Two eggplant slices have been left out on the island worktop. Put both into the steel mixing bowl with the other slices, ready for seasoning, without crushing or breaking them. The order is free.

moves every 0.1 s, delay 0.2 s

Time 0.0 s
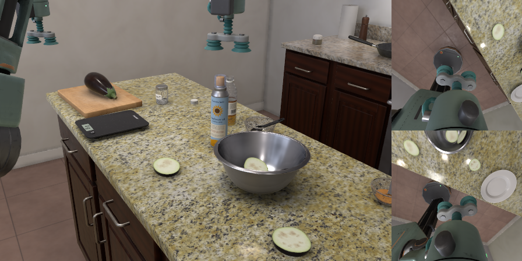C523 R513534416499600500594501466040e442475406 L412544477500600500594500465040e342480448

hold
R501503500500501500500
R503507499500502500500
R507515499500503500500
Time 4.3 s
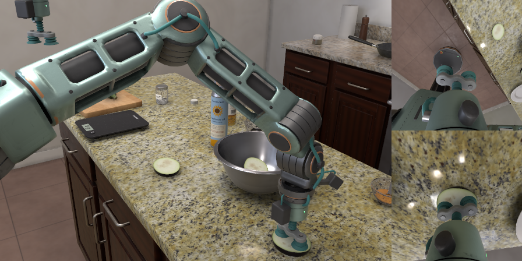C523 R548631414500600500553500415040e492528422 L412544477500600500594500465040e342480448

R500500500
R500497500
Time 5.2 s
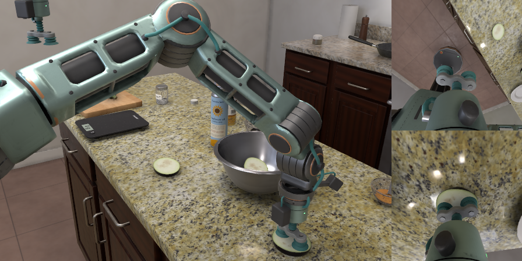C523 R548632414500600500553500415040e492529422 L412544477500600500594500465040e342480448

hold
hold
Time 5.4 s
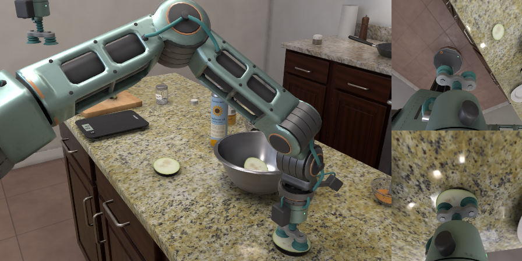C523 R548632414500600500553500415040e492529421 L412544477500600500594500465040e342480448

hold
hold
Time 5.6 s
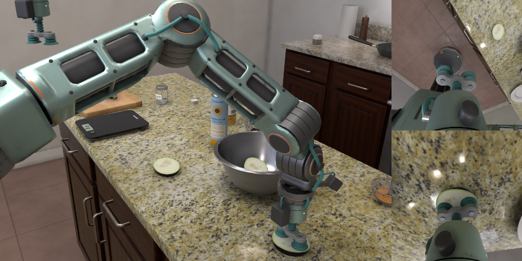C523 R548632414500600500553500415000e492528422 L412544477500600500594500465040e342480448

R501496500
R501491500
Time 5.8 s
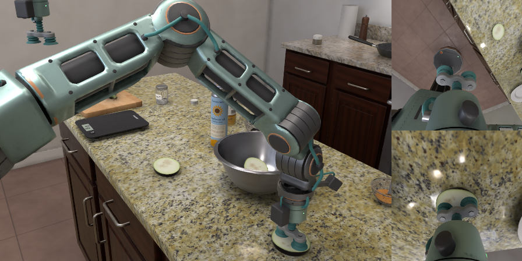C523 R547632414500600500553500415000e492529422 L412544477500600500594500465040e342480448

R500480501
R499469503
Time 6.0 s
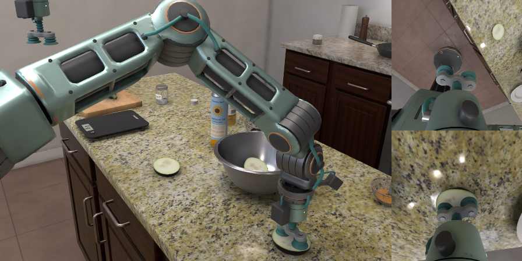C523 R548630414500600500553500415000e492528422 L412544477500600500594500465040e342480448

R499459507
R498453511
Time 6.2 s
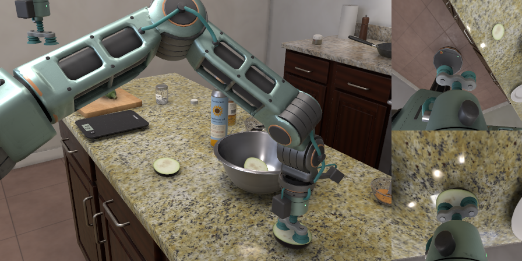C523 R548625414500600500553500415000e491525421 L412544477500600500594500465040e342480448

R497453519
R497457528
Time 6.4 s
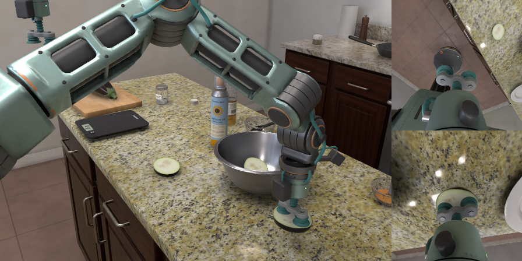C523 R547616416500600500553500415000e488519421 L412544477500600500594500465040e342480448

R496464537
R494474544
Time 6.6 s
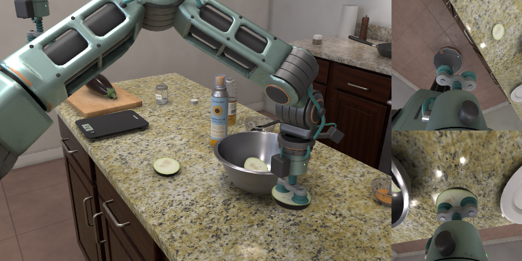C523 R547605420500600500553500415000e484513421 L412544477500600500594500465040e342480448

R494485550
R494494551
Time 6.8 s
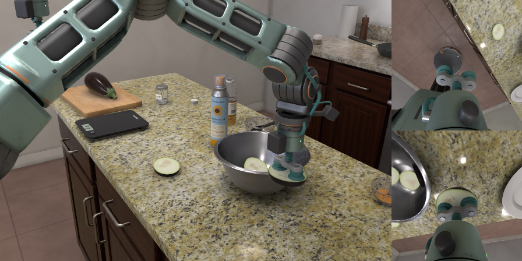C523 R545598429500600500553500415000e481508421 L412544477500600500594500465040e342480448

R494503551
R493510551501500501500
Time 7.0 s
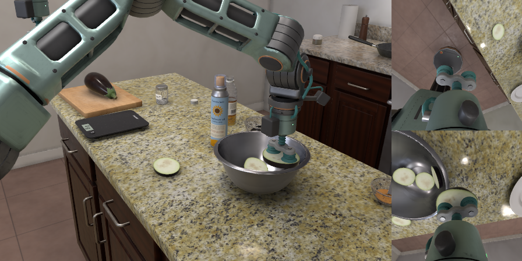C523 R544595440500600499553499415000e479507422 L411544477500600500594500465040e342480448

R494519548
R495528542
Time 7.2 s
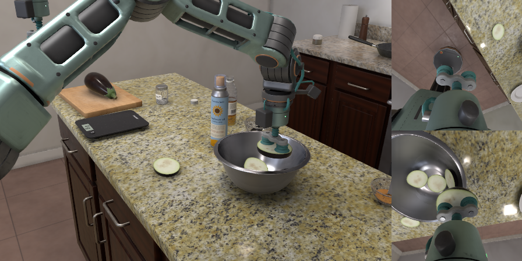C523 R542596451500600499553499415000e478510424 L412544477500600500594500465040e342480448

R496535532
R497539521
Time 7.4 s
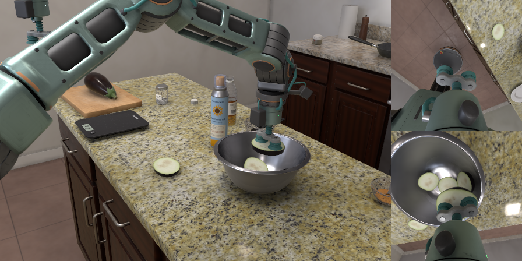C523 R541601462499600499553500415000e480515427 L412544477500600500594500465040e342480448

R498536511
R499530505
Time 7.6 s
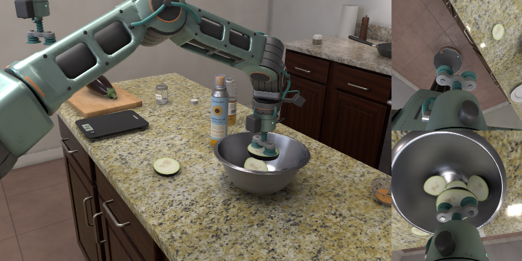C523 R540609468499600499553500415000e481522430 L412544477500600500594500465040e342480448

R500520502
R501512500
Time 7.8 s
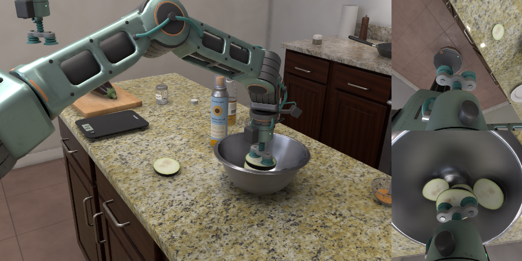C523 R540616470499600500553500415000e483527431 L412544477500600500594500465040e342480448

R500506500
hold
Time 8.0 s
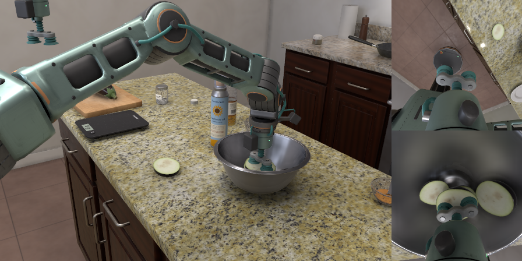C523 R540620471499600500553500415000e483531432 L412544477500600500594500465040e342480448

hold
hold
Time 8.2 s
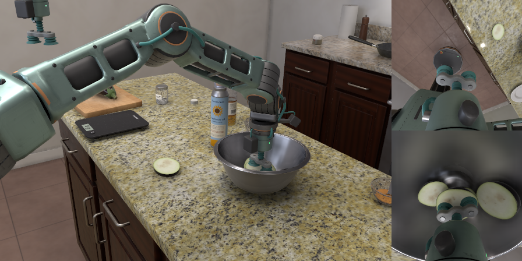C523 R540621471499600500553500415000e484532432 L412544477500600500594500465040e342480448

R500501500
R500504500
R500505500
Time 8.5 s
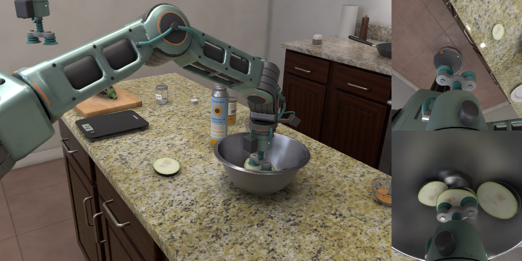C523 R540621471499600500553500415000e483532432 L412544477500600500594500465040e342480448

R501505499
R501505499
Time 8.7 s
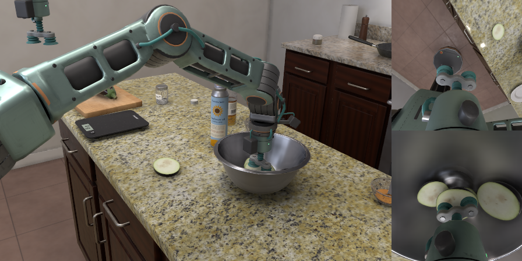C523 R540622471499600500553500415000e484532433 L412544477500600500594500465040e342480448

R500505500
R500505500
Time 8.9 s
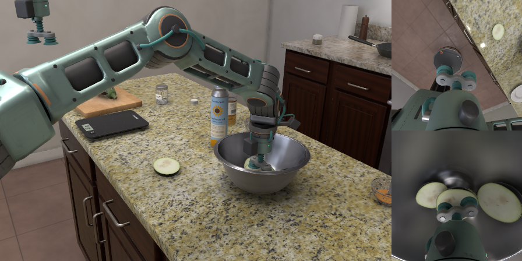C523 R540623470499600500553500415000e484533433 L412544477500600500594500465040e342480448

R500505500e499506503
R500505500
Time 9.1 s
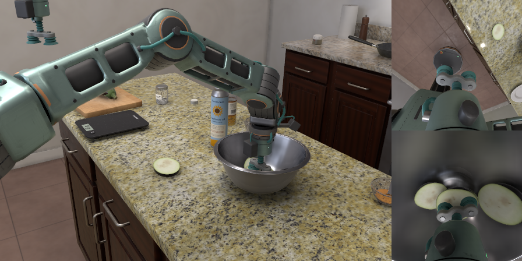C523 R540624471499600500553500415000e484534433 L412544477500600500594500465040e342480448

R500506500
R500506500
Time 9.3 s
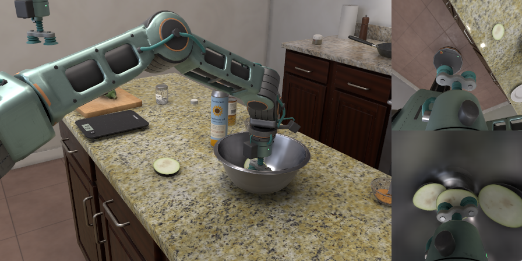C523 R540625471499600500553500415000e484535433 L412544477500600500594500465040e342480448

R500499500
hold
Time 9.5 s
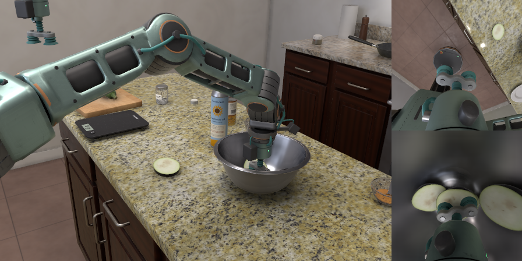C523 R540627471499600500553501415000e484536433 L412544477500600500594500465040e342480448

hold
hold
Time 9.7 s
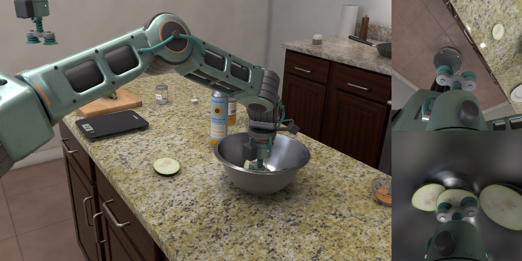C523 R540626470499600500553500415000e484536433 L412544477500600500594500465040e342480448

hold
hold
R501500499500500500530
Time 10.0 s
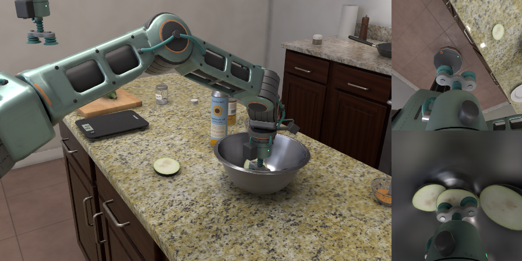C523 R540626471499600500553500415000e484536433 L412544477500600500594500465040e342480448

hold
hold
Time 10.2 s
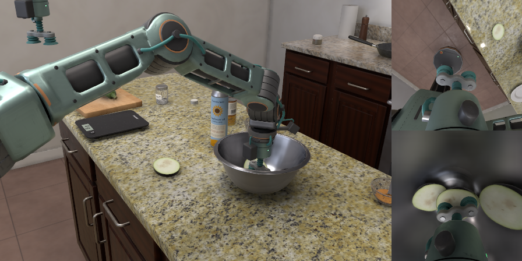C523 R540626471499600500553500415000e484536433 L412544477500600500594500465040e342480448

hold
R499499501
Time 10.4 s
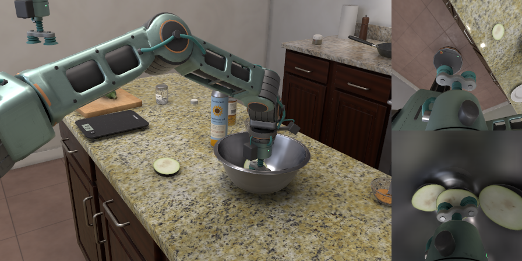C523 R540626470499600500553500415040e484536433 L412544477500600500594500465040e342480448

R499495501
R499489500
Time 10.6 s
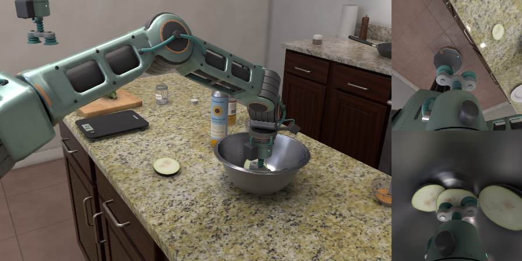C523 R540626470499600500553500415040e484536433 L412544477500600500594500465040e342480448

R497479501500501500500
R494469502500503500500
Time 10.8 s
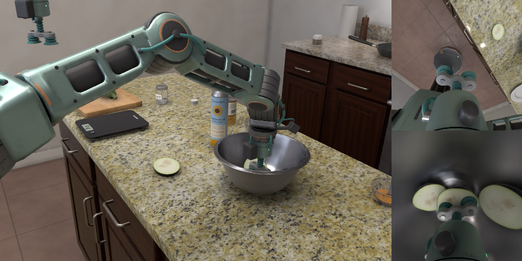C523 R540625471499600500553500415040e484535433 L412544477500600500594500465040e342480448

R486461505500504500500
R476459508500504500500
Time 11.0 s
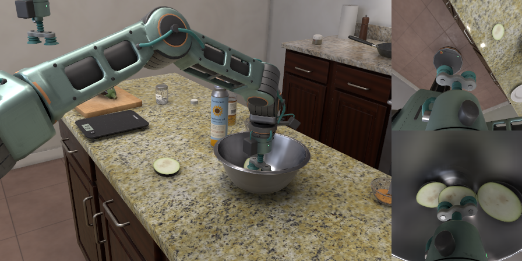C523 R540621471499600500553500415040e483532433 L412544477500600500594500465040e342480448

R466463512500504500500
R459472514500504500500
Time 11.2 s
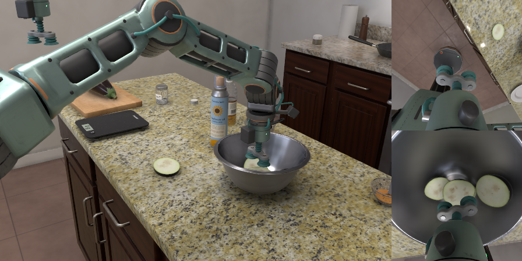C523 R538615471499600500551500414040e480525433 L412544477500600500594500465040e342480448

R454482516500504500500
R451490516500505500500
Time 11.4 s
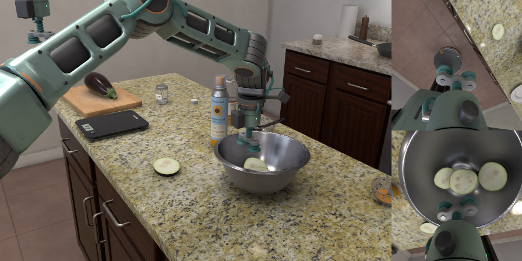C523 R530605474500600500548500412040e473517434 L412544477500600500594500465040e342480448

R451496516500505500500e463487511
R451501517500504500500
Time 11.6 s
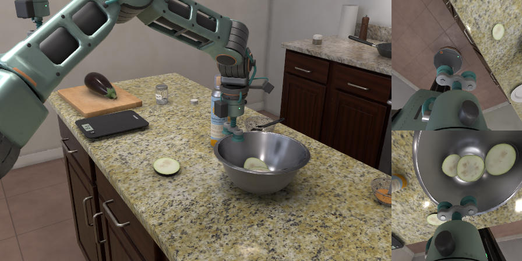C523 R520600477500600501545500411040e465511436 L412544477500600500594500465040e342480448

R450507517500504501500
R451513516500505501500
